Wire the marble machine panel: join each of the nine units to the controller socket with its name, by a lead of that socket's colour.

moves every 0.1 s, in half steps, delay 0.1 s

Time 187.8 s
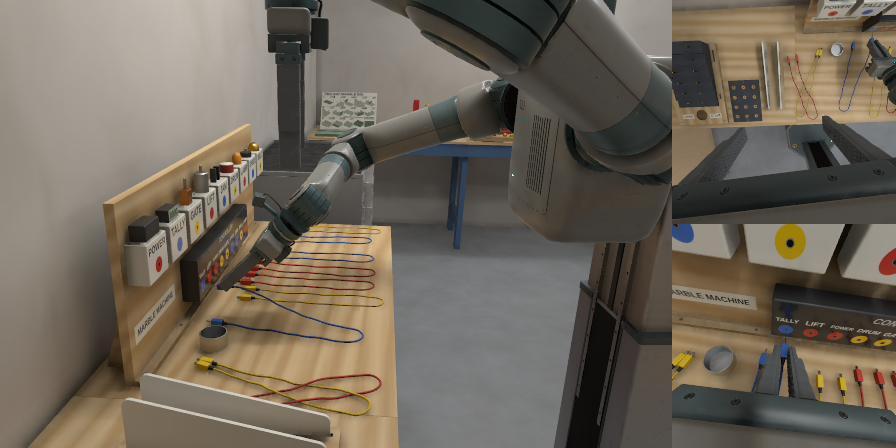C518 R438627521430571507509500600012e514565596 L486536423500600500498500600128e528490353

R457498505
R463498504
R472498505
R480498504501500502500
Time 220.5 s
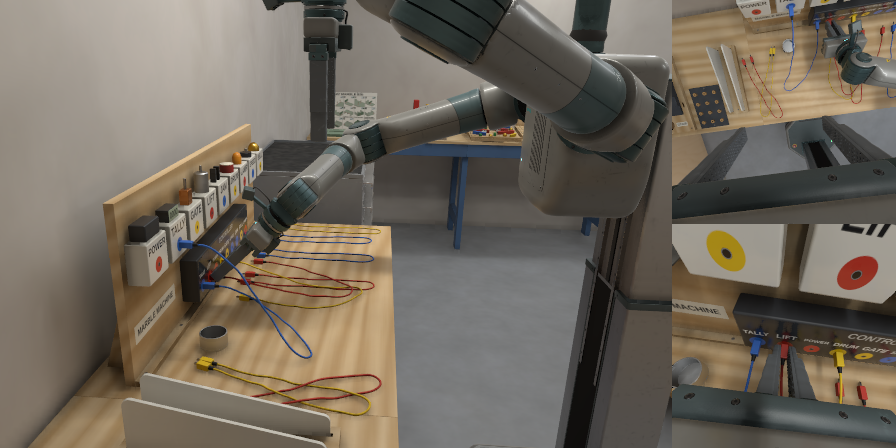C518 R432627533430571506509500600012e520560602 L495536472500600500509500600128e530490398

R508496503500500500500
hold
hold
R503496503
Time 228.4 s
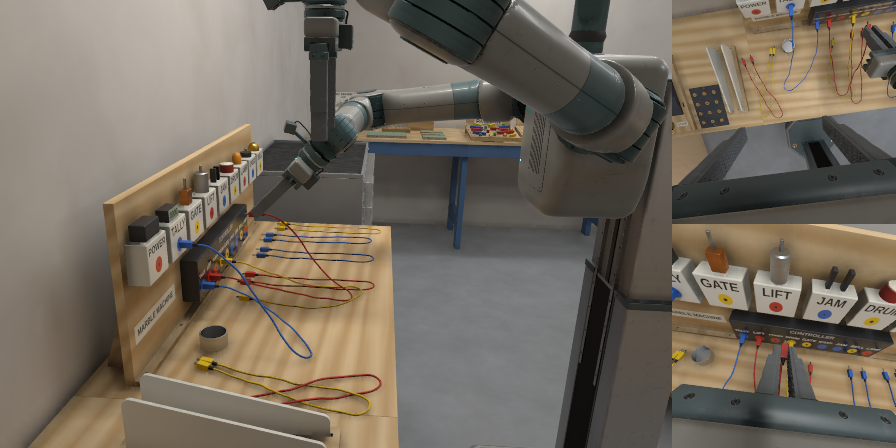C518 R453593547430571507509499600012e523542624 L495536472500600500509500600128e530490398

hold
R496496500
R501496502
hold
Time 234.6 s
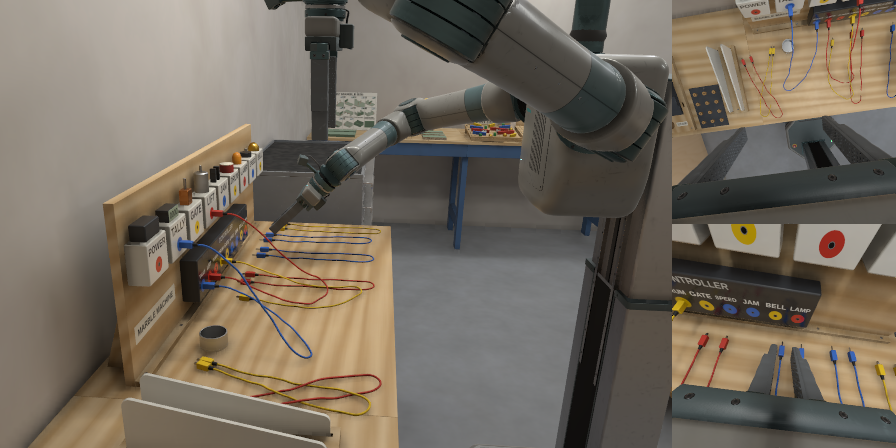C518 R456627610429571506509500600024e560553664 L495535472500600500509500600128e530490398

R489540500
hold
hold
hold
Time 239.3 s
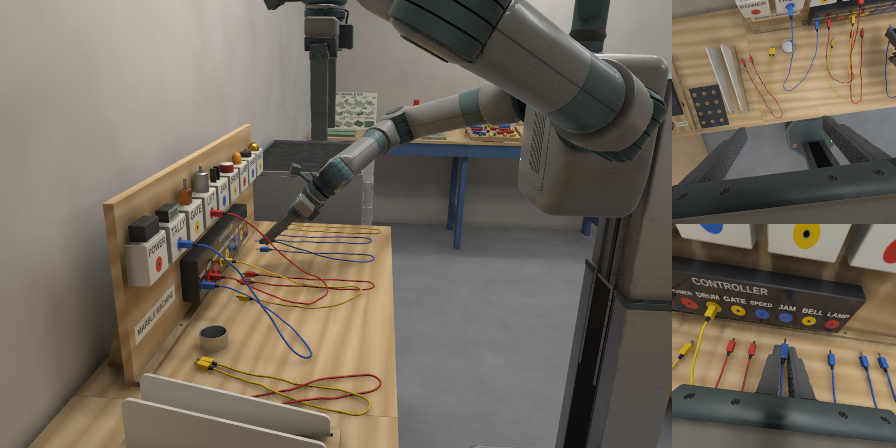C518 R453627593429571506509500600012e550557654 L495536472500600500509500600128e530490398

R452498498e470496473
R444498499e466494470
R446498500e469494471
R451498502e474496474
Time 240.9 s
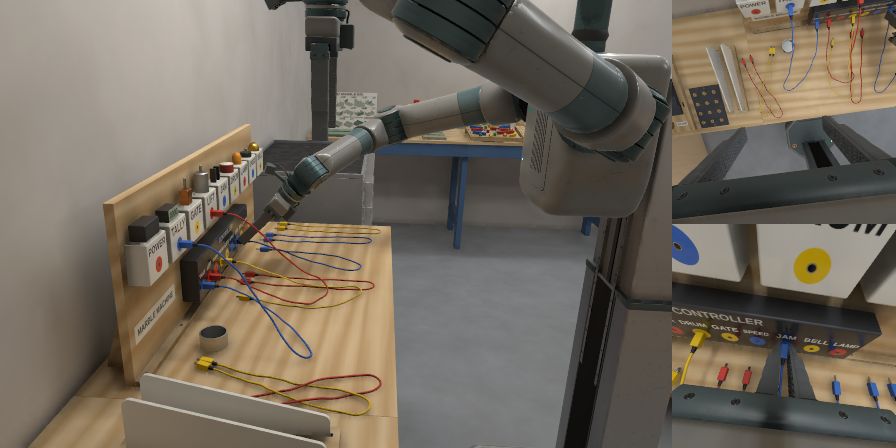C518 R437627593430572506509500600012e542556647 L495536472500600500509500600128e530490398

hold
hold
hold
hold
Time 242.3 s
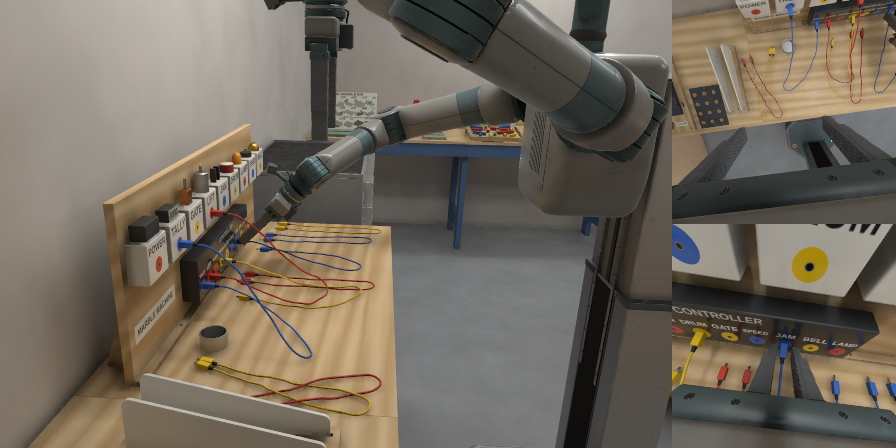C518 R438627593430571506509500600024e543556648 L495535472500600500509500600128e530490398

R547472477
R563480449
R567506421e488524477
R556540408500502500500e478542455
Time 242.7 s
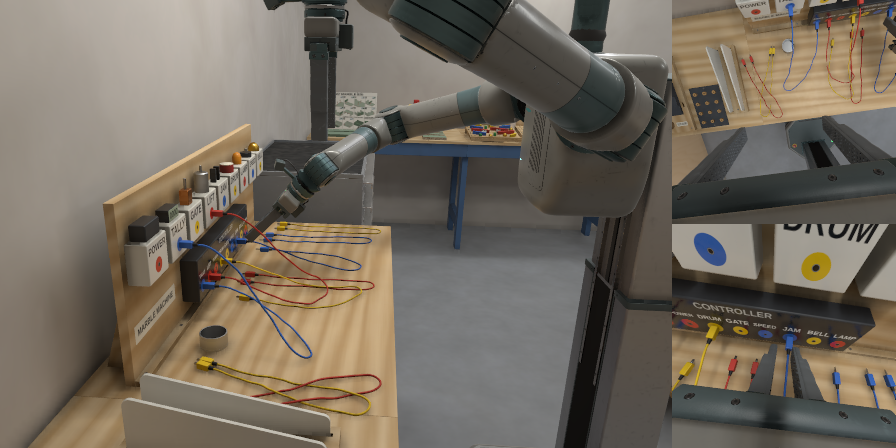C518 R445624589430571506509500600024e544556649 L495536472500600500509500600128e530490398

R535562417e476552447
R512568444e481548452
R500558472
R495534493
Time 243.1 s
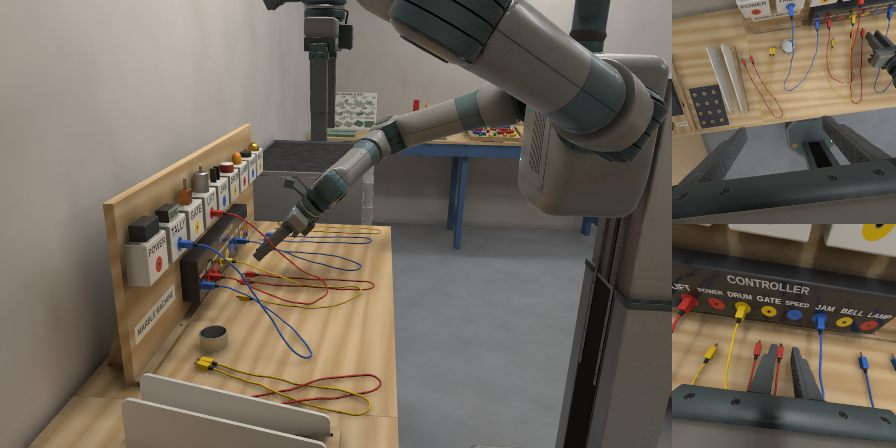C518 R450633577430571507510500600024e541563643 L495536472500600500509500600128e530490398

hold
R501502502
hold
hold
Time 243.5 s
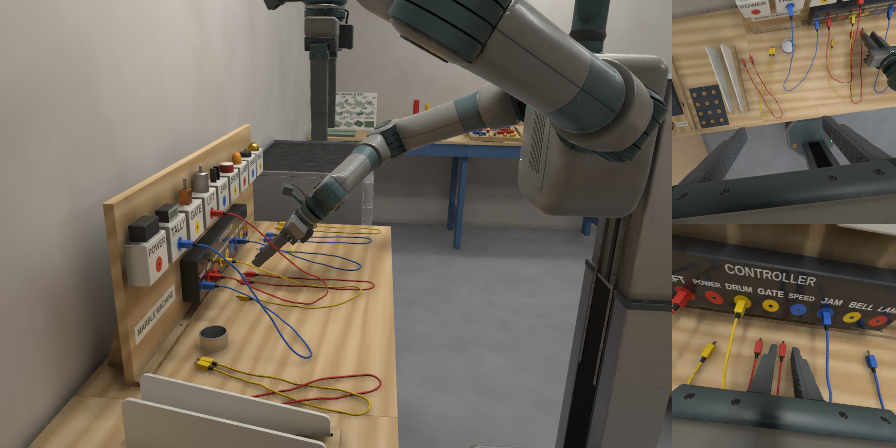C518 R449636576430571507510500600024e541565641 L495536472500600500509500600128e530490398

R494510500
R487520501
R483530500
R483534500
R487534501
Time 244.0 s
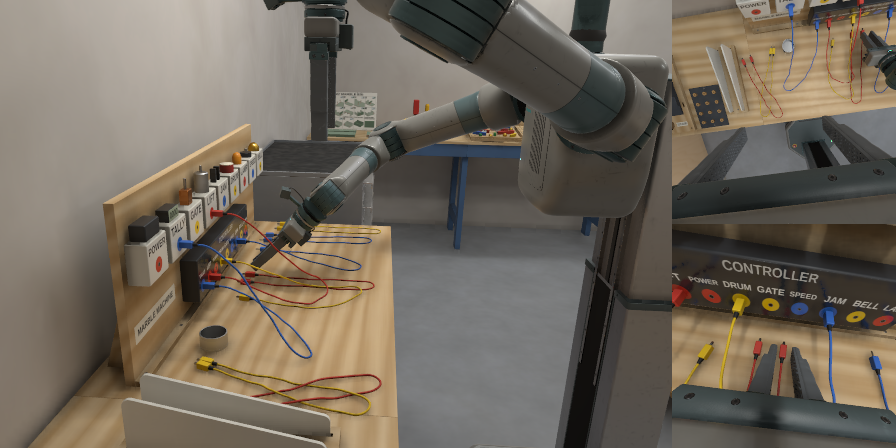C518 R447639576430571507510500600024e540566639 L495536472500600500509500600128e530490398

R492530501501498502500
R494518502
R498508501
R500502500500500500500
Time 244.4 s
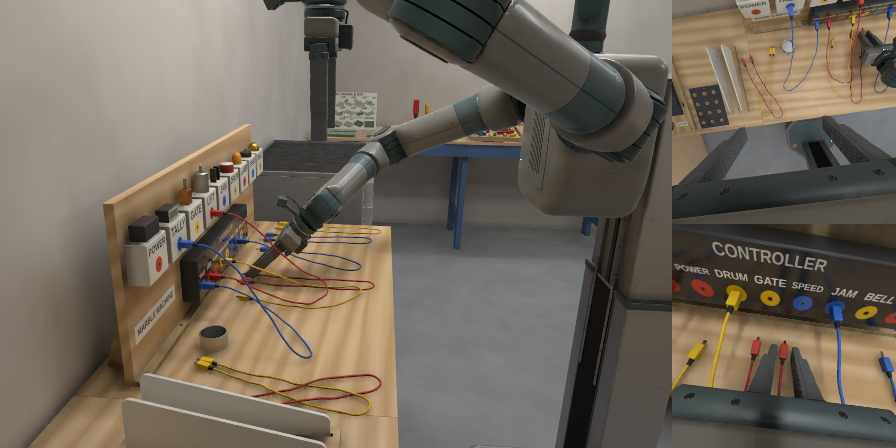C518 R445644576429571506509500600024e540569637 L495536472500600500509500600128e530490398

hold
R502500499500500500476
hold
hold
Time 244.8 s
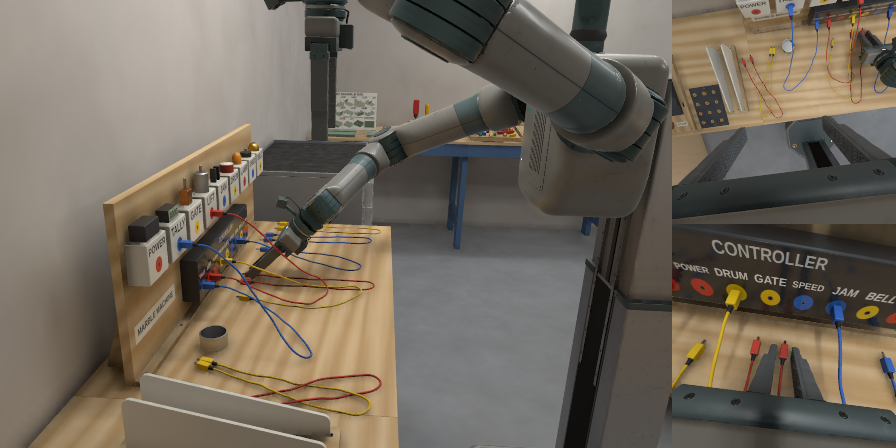C518 R445644576429570506509500600016e540570637 L495536472500600500509500600128e530490398

hold
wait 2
R511482500
R523458499e499478513
R536424498e500460526
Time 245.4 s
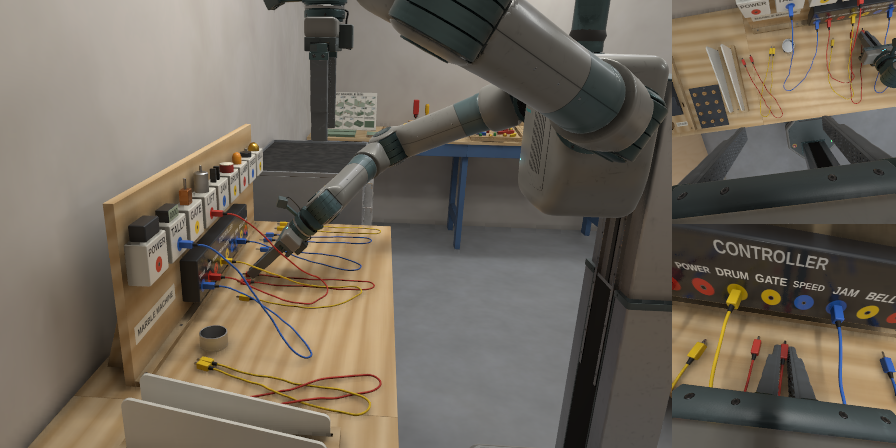C518 R446644576429570506509500600012e541570637 L495536472500600500509500600128e530490398

R547400498e501448534
R550384501e505442539
R551382514e512440545
R542402546e528444558
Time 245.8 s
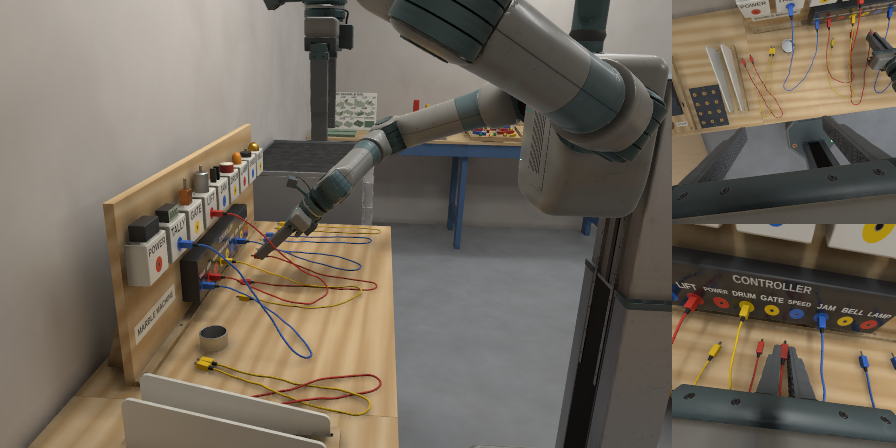C518 R452629576429570506509500600012e541563643 L495536472500600500509500600128e530490398

R533430582e546450572
R522464612e565460582
R513486628e573468579
R507500635e577476573
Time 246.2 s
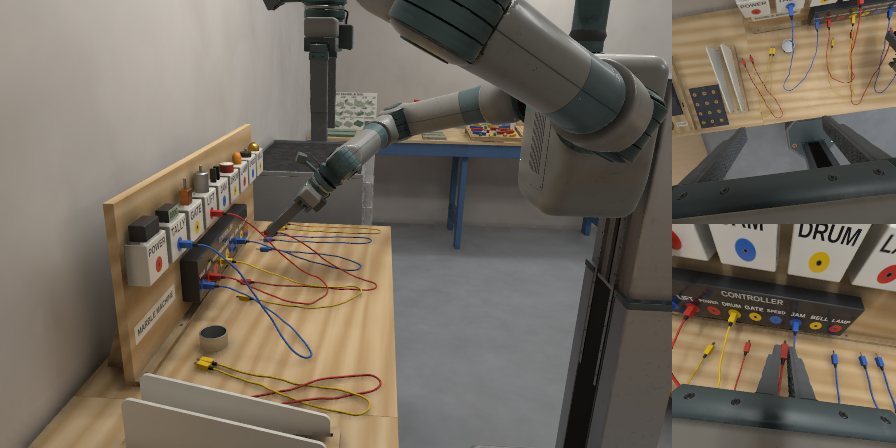C518 R457618588429570506509500600012e547554653 L495536472500600500509500600128e530490398

R505508636e573478563
R499520626
R494534608
R488544576
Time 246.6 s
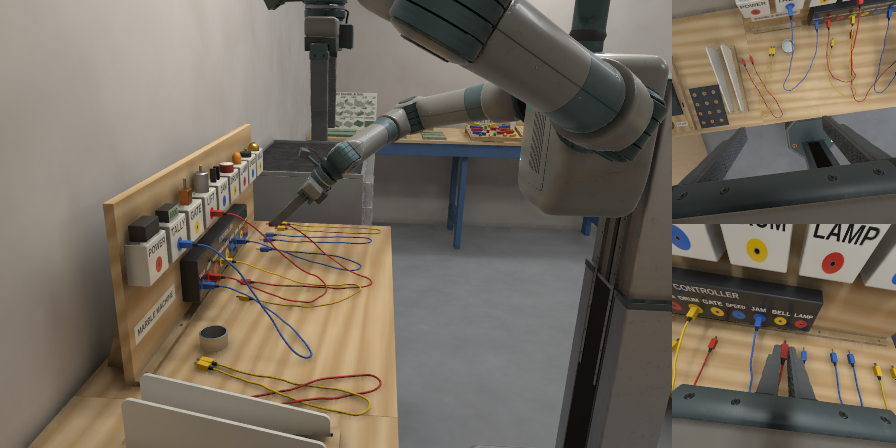C518 R457620609429570506509500600012e560550665 L495535472500600500509500600128e530490398

R485546543
R490532517
hold
hold
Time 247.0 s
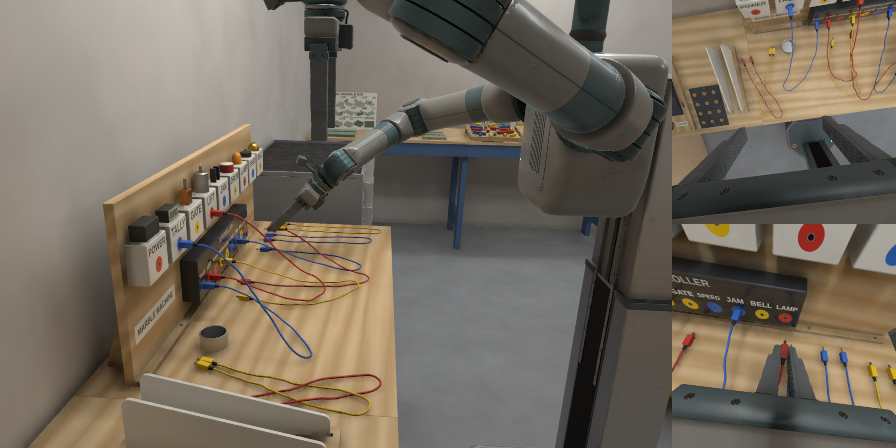C518 R455627617429570506509500600012e563552667 L495536472500600500509500600128e530490398

R502498499
hold
hold
R480498497
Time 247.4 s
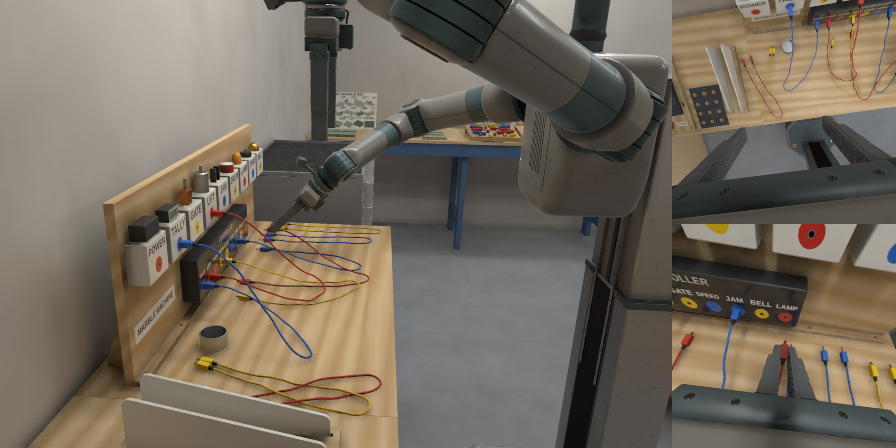C518 R455627617429570506509500600012e563553666 L495535472500600500509500600128e530490398

R457498496
R438498497e452498467
R432498497
R438498501
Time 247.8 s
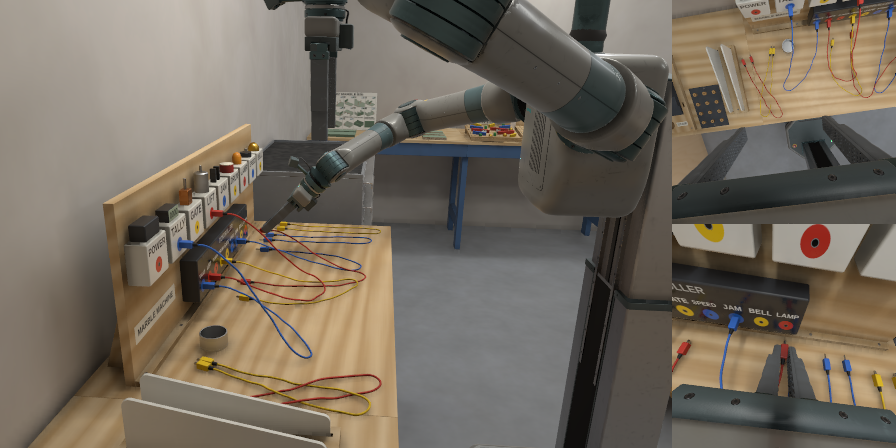C518 R448628617429570506509500600012e560553664 L495535472500600500509500600128e530490398

R445498503
R456498503
R463498504
R467498505
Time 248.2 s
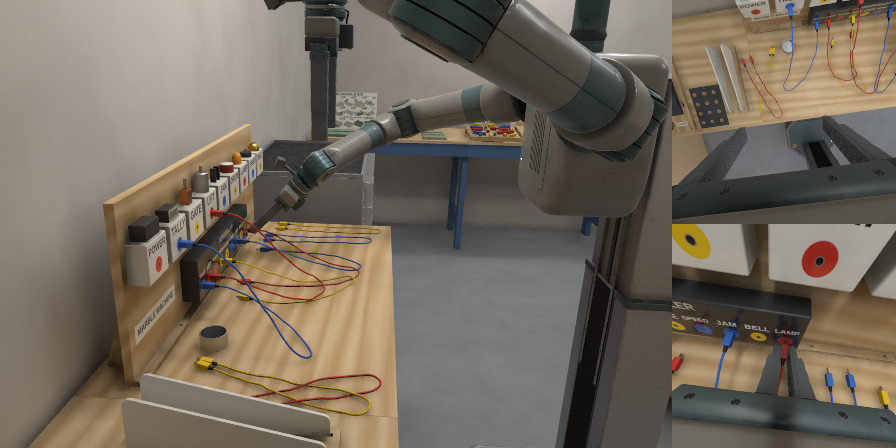C518 R441628617430571506509500600012e554552660 L496535472500600500509500600128e530490398

R474500504
hold
hold
hold
R496498501
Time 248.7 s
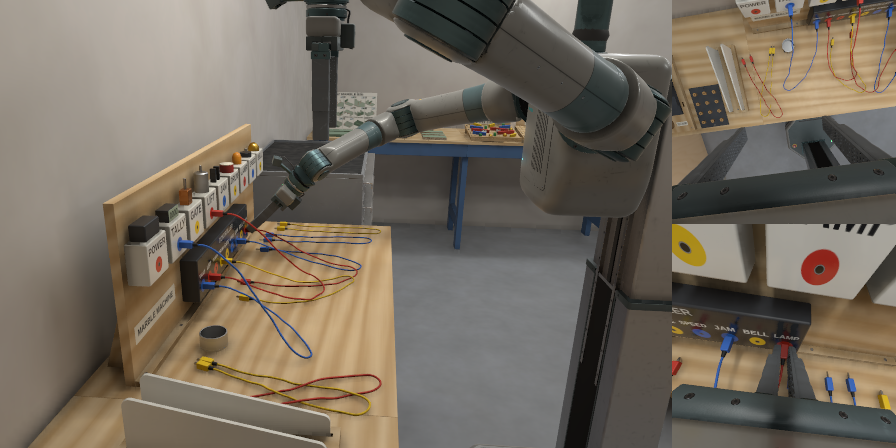C518 R439627617430572506509500600012e552552658 L496535472500600500509500600128e530490398

R506498500
R508496499
hold
hold
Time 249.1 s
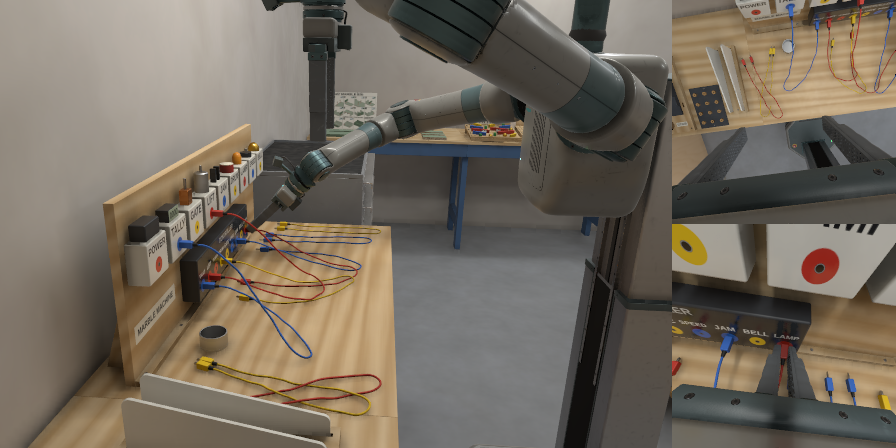C518 R439627617430571506509500600012e553552659 L494536472501600500508500600128e530490398

hold
hold
hold
R504496499
hold
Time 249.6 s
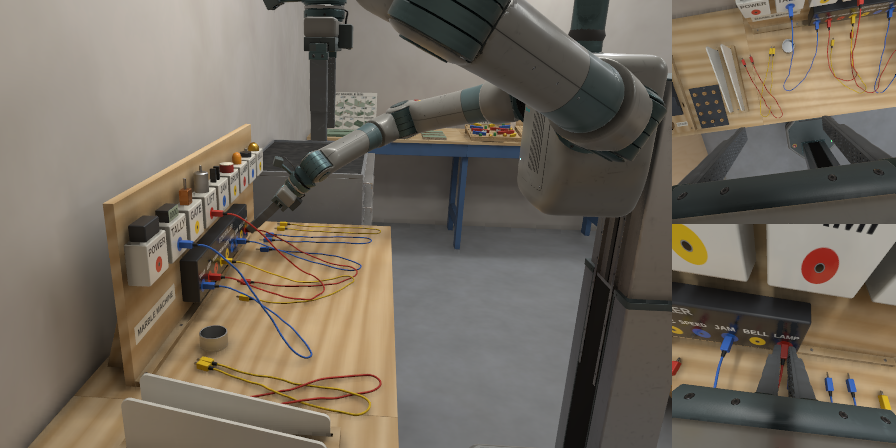C518 R439627617429570506509500600012e554553659 L495536472500600500509500600128e530490398

hold
hold
R504496500500500500512
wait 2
R504498499
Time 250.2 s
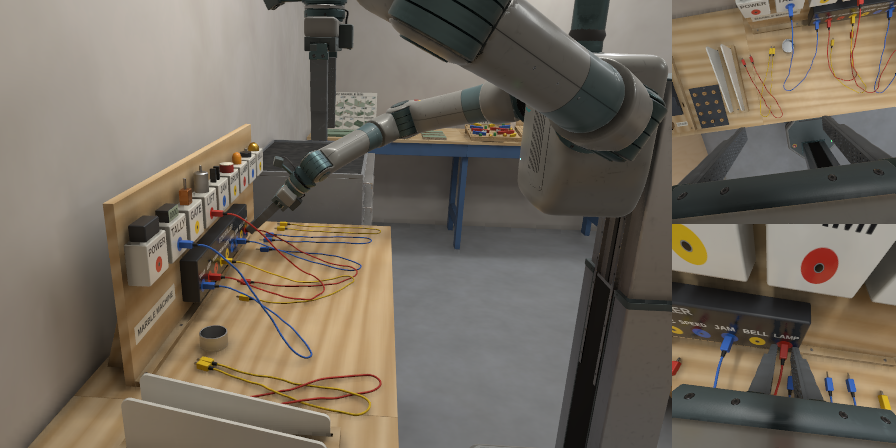C518 R439627617429571506509500600024e554553659 L495536472500600500509500600128e530490398

R508494499
R523482497
R544476502
R570482513
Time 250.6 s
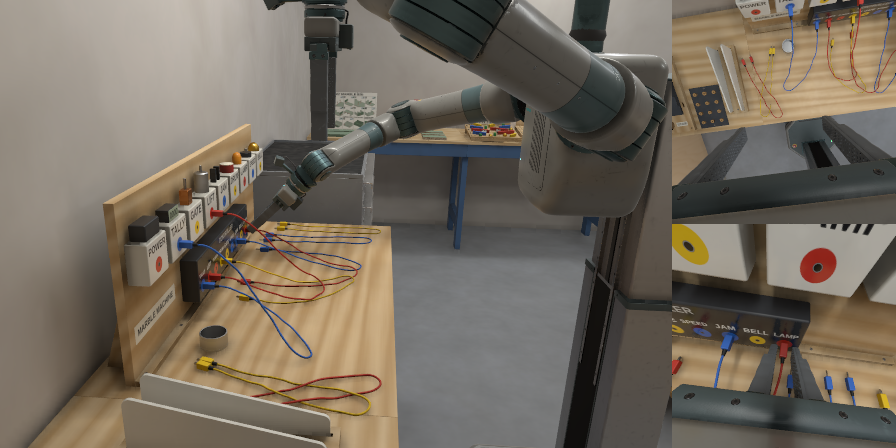C518 R440627617429571506509500600024e554552660 L495536472500600500509500600128e530490398

R581506525500502500500
R571542532
R546564529e529524512
R518568519
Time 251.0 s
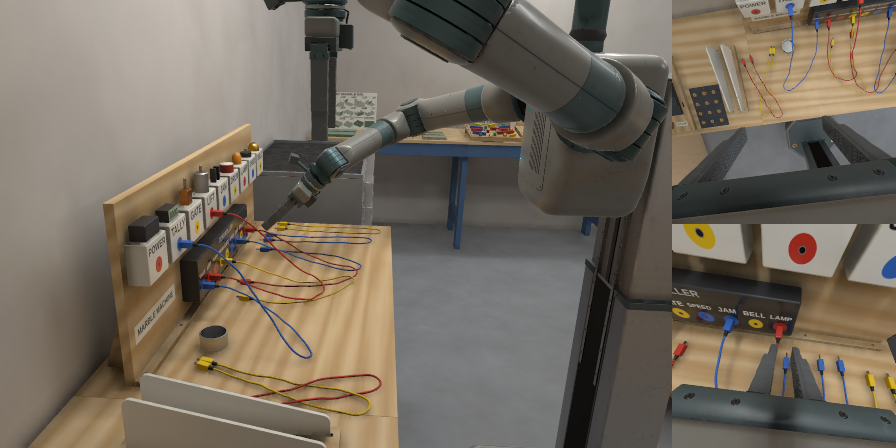C518 R451626620429570507510500600024e562552666 L495535472500600500509500600128e530490398

R501552508
R496530501
hold
hold
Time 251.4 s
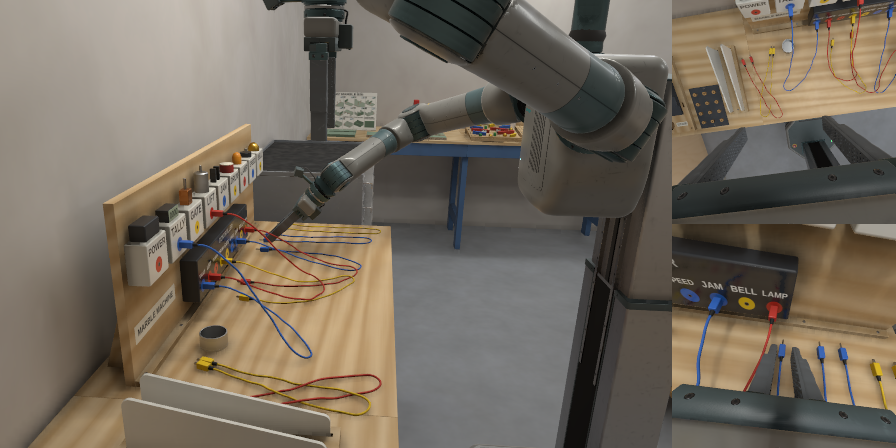C518 R453636623430571507510500600024e564556666 L495536472500600500509500600128e530490398

hold
hold
R493510499
R485520500500498500500
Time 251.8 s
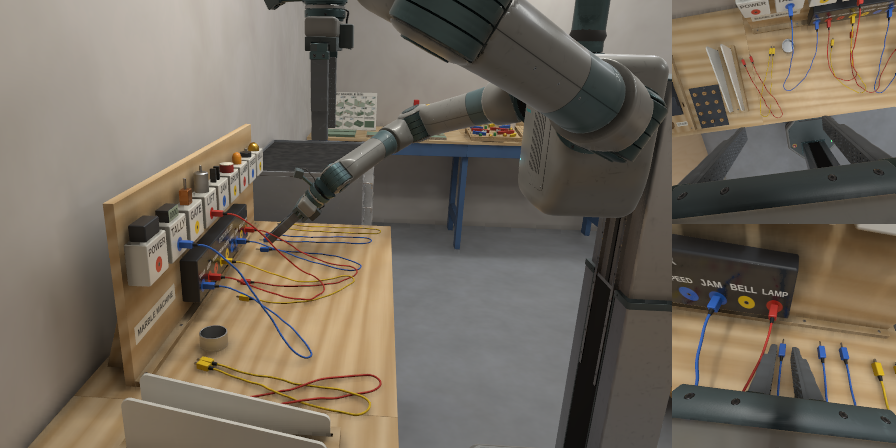C518 R453637623429571507510500600024e564556665 L495535472500600500509500600128e530490398

R480530499
R483532500500498500500
R487532499500498500500
R491528499
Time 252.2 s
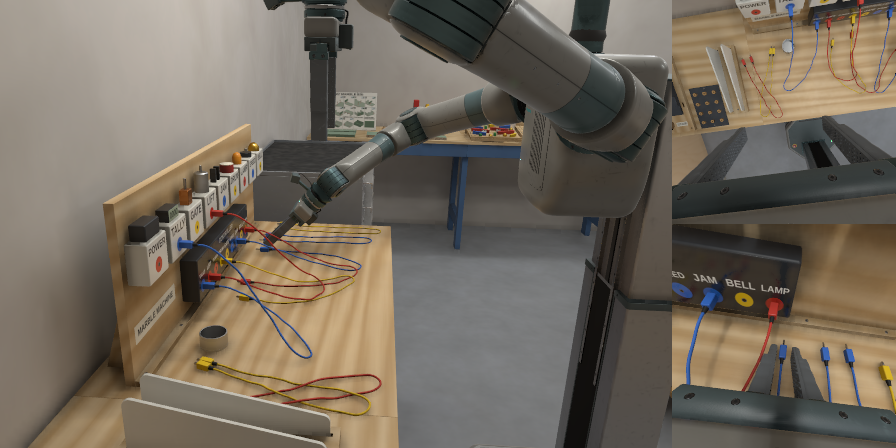C518 R450641623430571506509500600024e562559663 L495536472500600500509500600128e530490398

R496518500
hold
hold
hold
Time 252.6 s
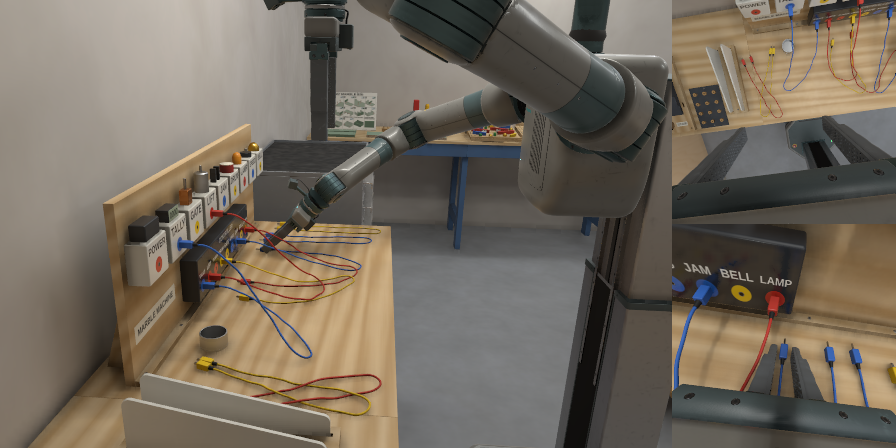C518 R449644623429571506508500600024e561561662 L495535472500600500509500600128e530490398

R502500499500500500476
hold
hold
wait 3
R512480497
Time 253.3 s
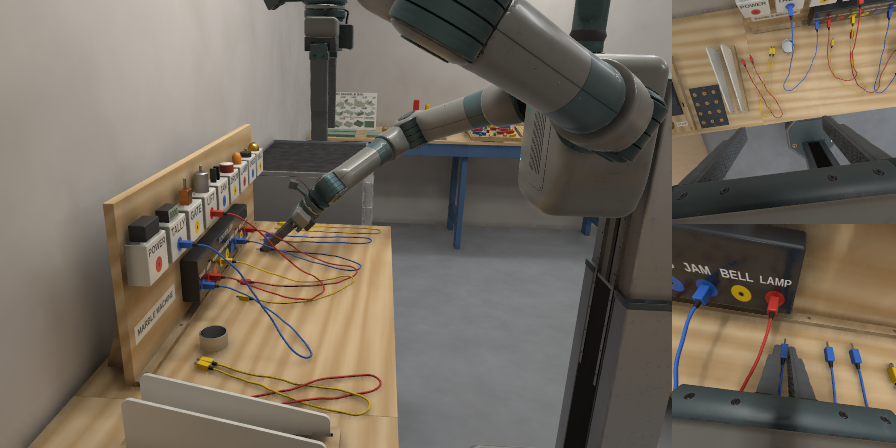C518 R449644623429571506508500600012e561561662 L495536472500600500509500600128e530490398

R525456497
R537418496e521454530
R550392495
R553374487
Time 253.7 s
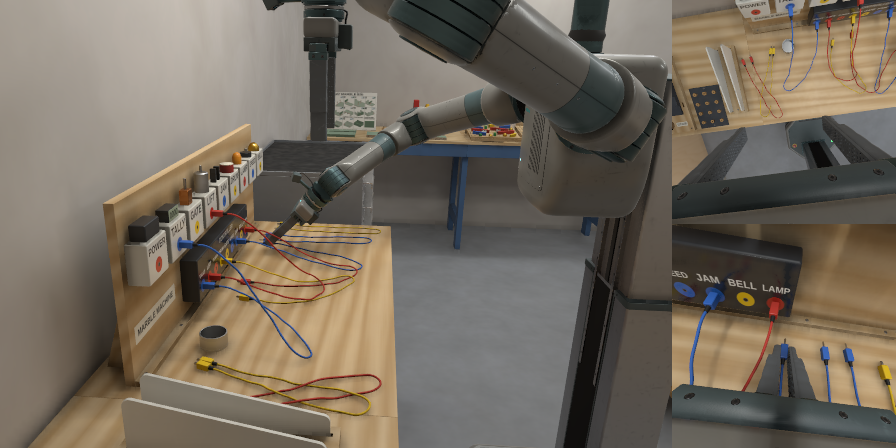C518 R452637622429571506508500600012e563558664 L495536472500600500509500600128e530490398

R550370475
R537380448
R521394418e468462489
R506412392
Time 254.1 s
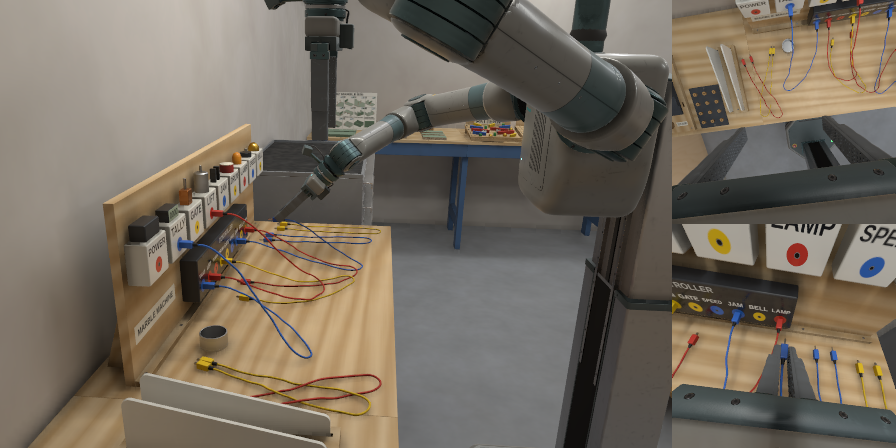C518 R460618618429571506508500600012e568549670 L495535472500600500509500600128e530490398

R494424377
R489432371
R488434369e407492430
R488436369e404486422
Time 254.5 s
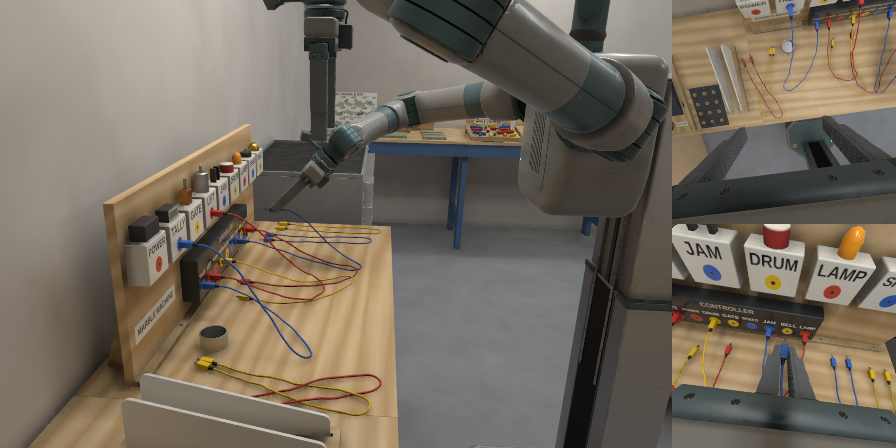C518 R458606599430571506508500600012e558546664 L495536472500600500509500600128e530490398

R488436369500502500500e404482416
R485438372e409484414
R483442382e414480410
R471458412
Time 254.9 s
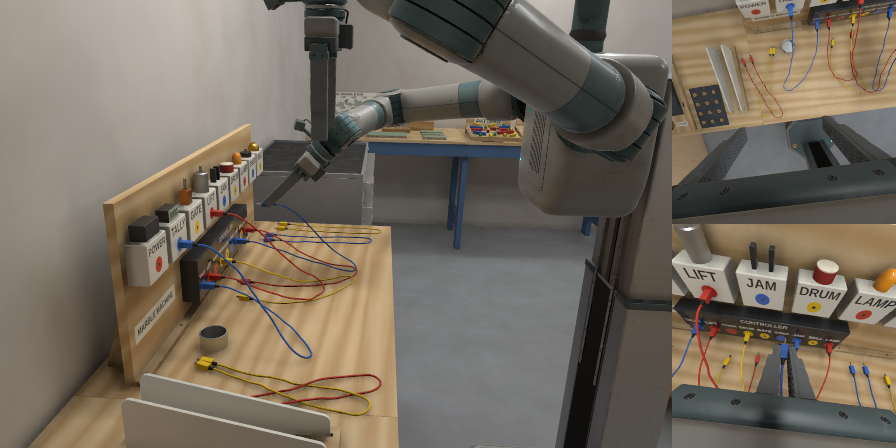C518 R456596579430571506509500600012e543543652 L495535472500600500509500600128e530490398

R465474445
R471490475
R482494492
hold
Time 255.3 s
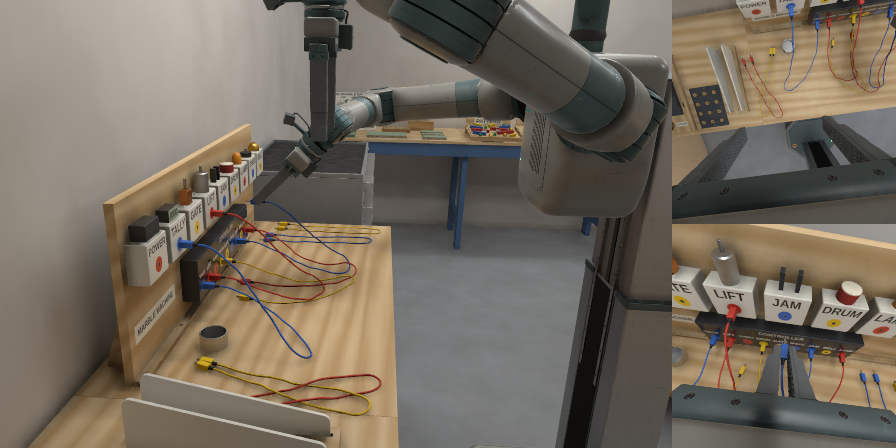C518 R451592569430571507509500600012e534541642 L495536472500600500509500600128e530490398

hold
hold
hold
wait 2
R503500501
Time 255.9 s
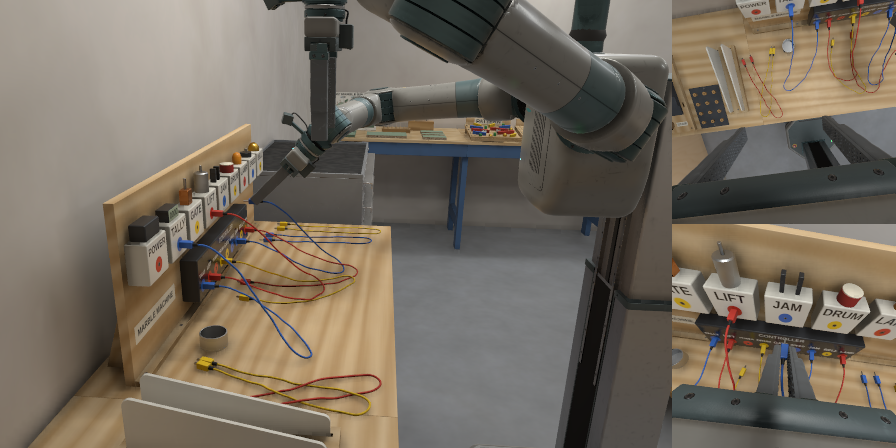C518 R450592569430571506509500600012e534541642 L495536472500600500509500600128e530490398

hold
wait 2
R487498499
R471498497
R453498495
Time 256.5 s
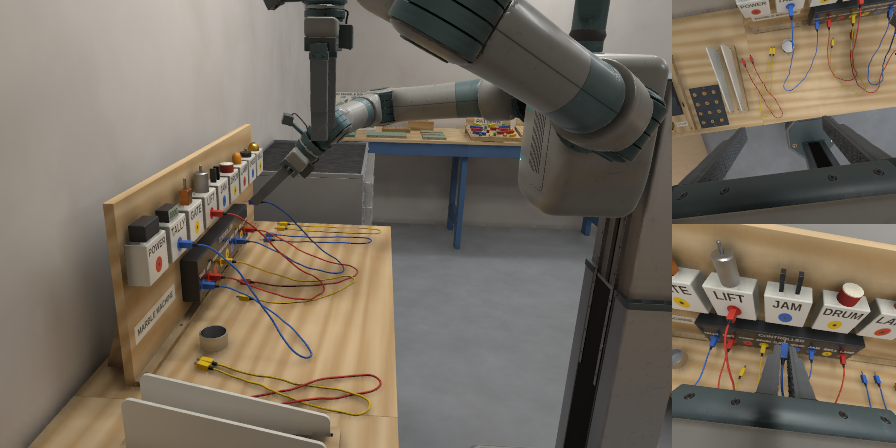C518 R450592569430571506509500600012e534541642 L495536472500600500509500600128e530490398

R445498498
R449498501
R456498503
R461498505
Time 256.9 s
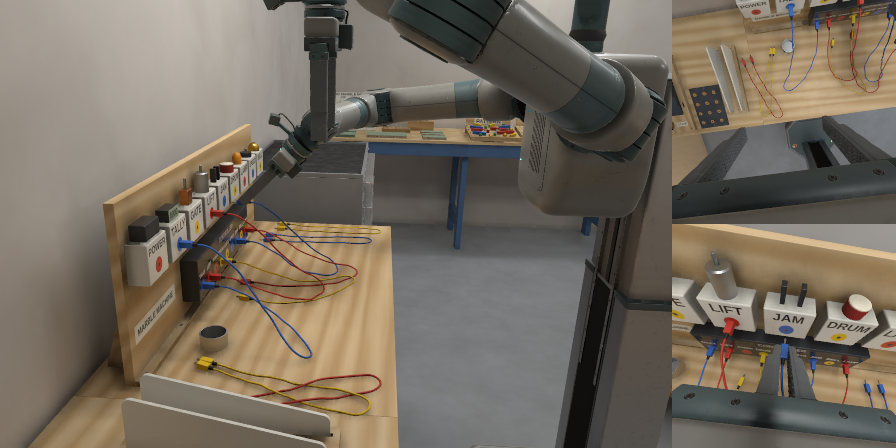C518 R442593569430571506509500600012e531542638 L495536472500600500509500600128e530490398

R465498503e490496485
R467498503
R463502504
hold
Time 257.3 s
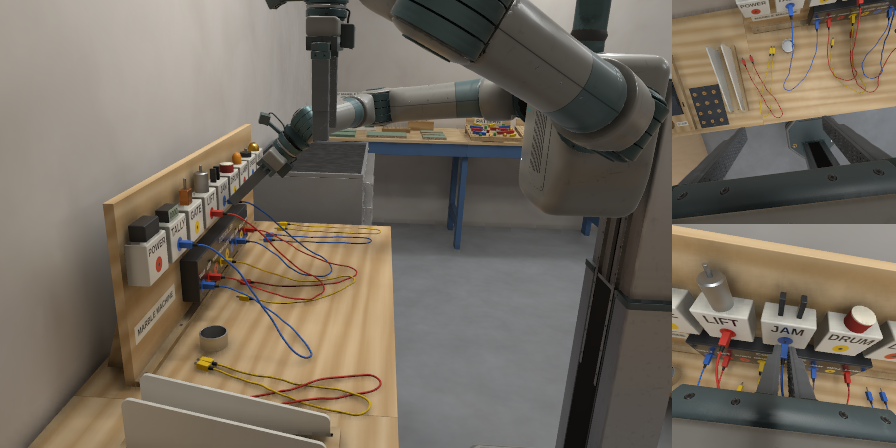C518 R437592569430571506509500600012e530541636 L496535472500600500509500600128e530490398

R480502504
hold
hold
hold
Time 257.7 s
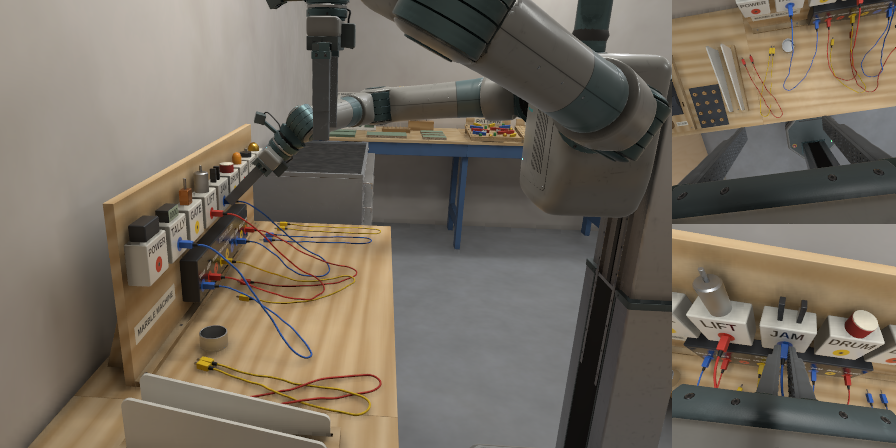C518 R435592569431572506509500600012e529541635 L496535472500600500509500600128e530490398

R496500501
R507498501
R509498501
hold
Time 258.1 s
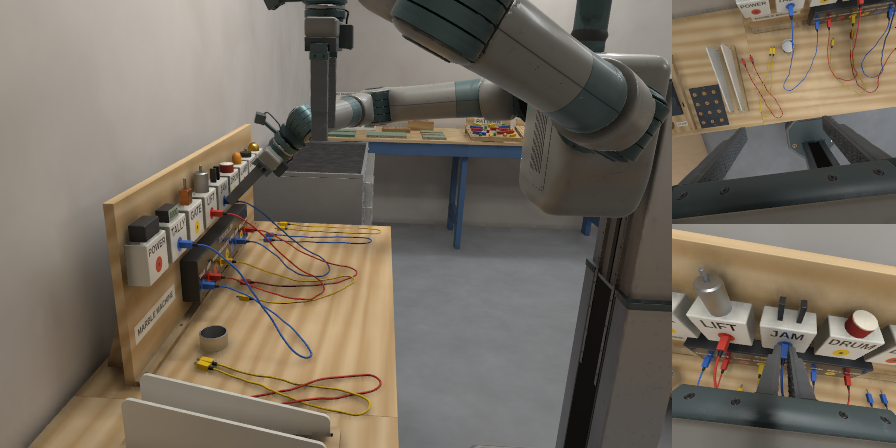C518 R435592569430571506509500600012e529541635 L495536472500600500509500600128e530490398

hold
hold
hold
hold
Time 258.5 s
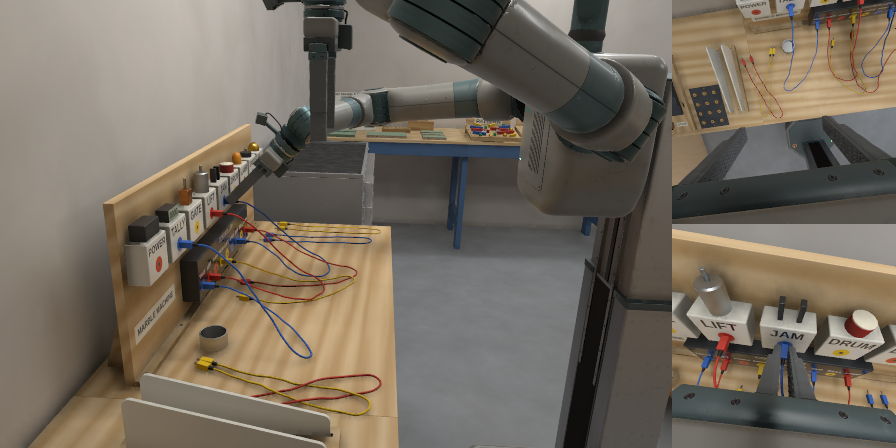C518 R435592569430571506509500600012e530541636 L495536472500600500509500600128e530490398

R504496500
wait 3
R504496500500500500512
hold
hold
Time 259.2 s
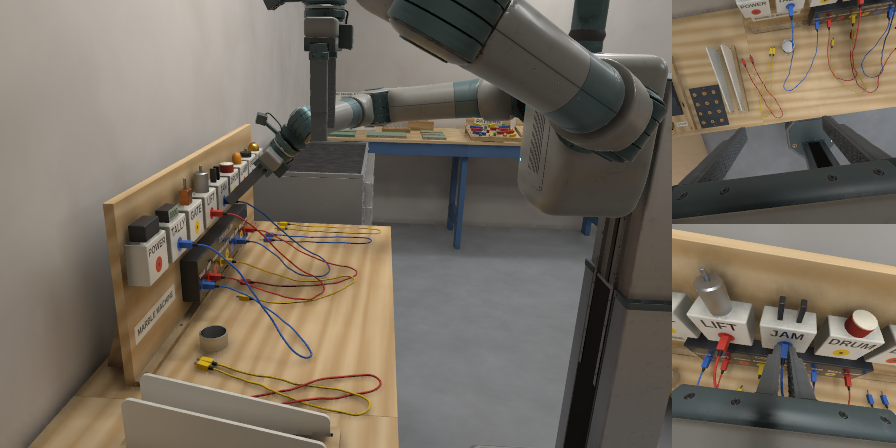C518 R435592569430571506509500600012e530541636 L495536472500600500509500600128e530490398

hold
R509494501
R525482497
R540470482
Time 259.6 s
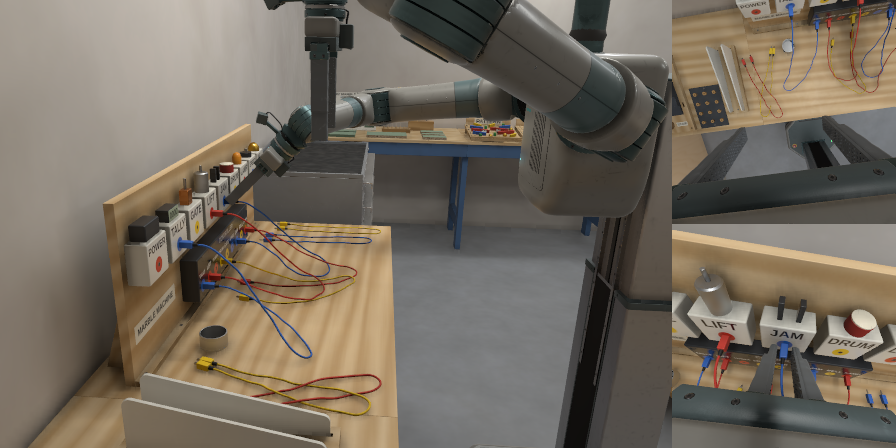C518 R436592569430571506509500600024e530541636 L495536472500600500509500600128e530490398

R550464452
R553478427
R545512419e471510449
R537550436500500500476
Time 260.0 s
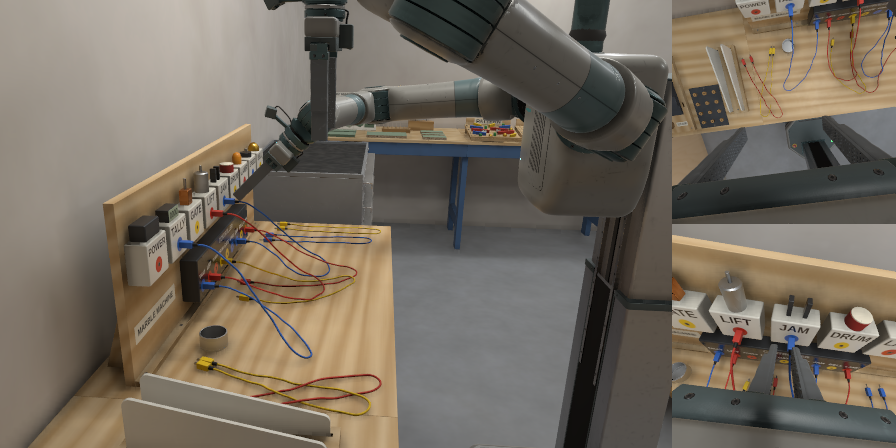C518 R442588564430571506509500600024e529540635 L495535472500600500509500600128e530490398

R529588471
R525610503500500500500
R524622527e525572514
R521626535e528568517
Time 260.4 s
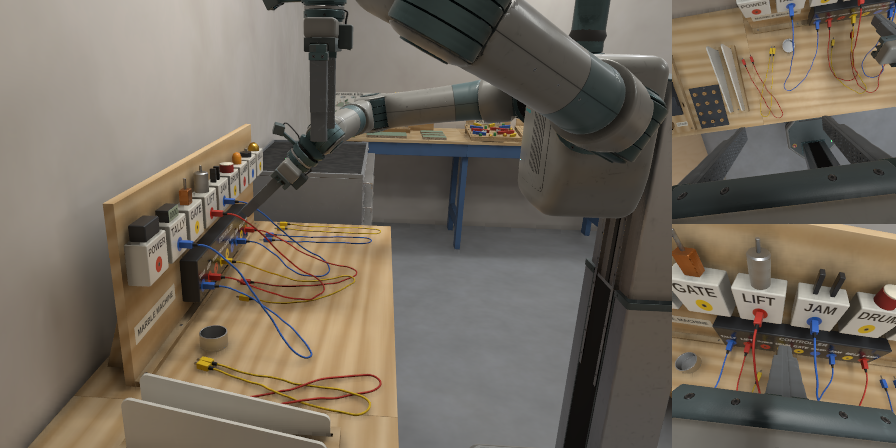C518 R447599556430571506509500600000e528546630 L495536472500600500509500600128e530490398

R521628535e531566518
R517628532500500500524
R507622527
R497610520
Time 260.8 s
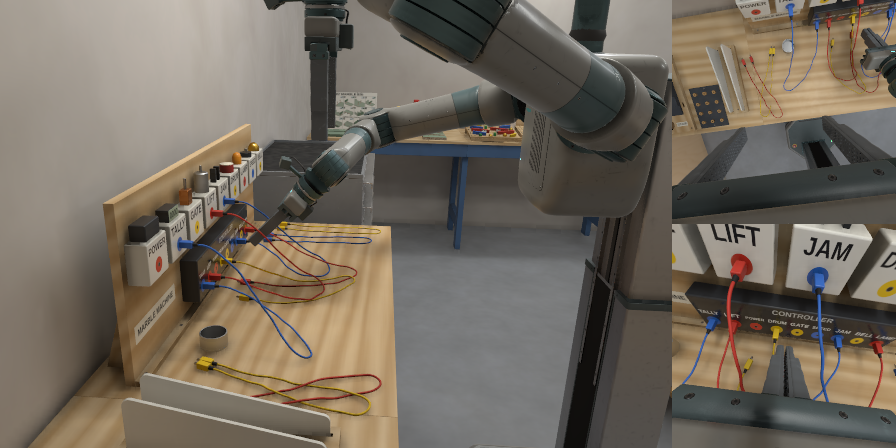C518 R450619562430571507509500600018e532557633 L495536472500600500509500600128e530490398

R490588513e512546487
R491562506e506530487
R494532502
hold
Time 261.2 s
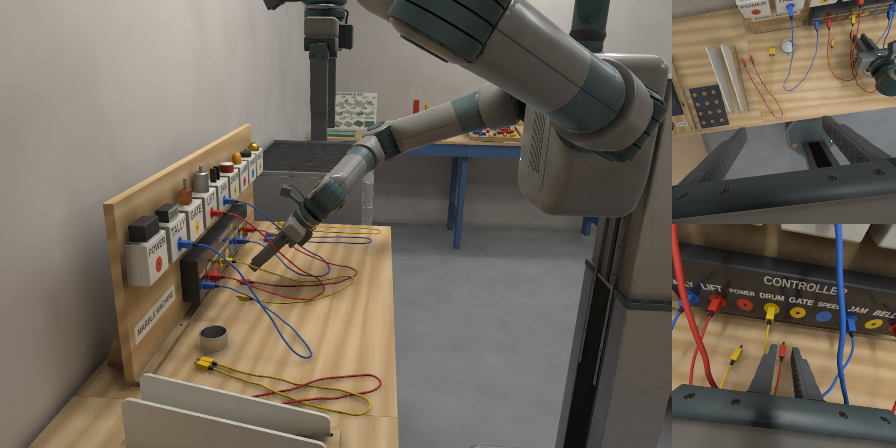C518 R449635564430571507509500600024e535565632 L495536472500600500509500600128e530490398

R501502502
hold
hold
R492508501500502500500
R486520502
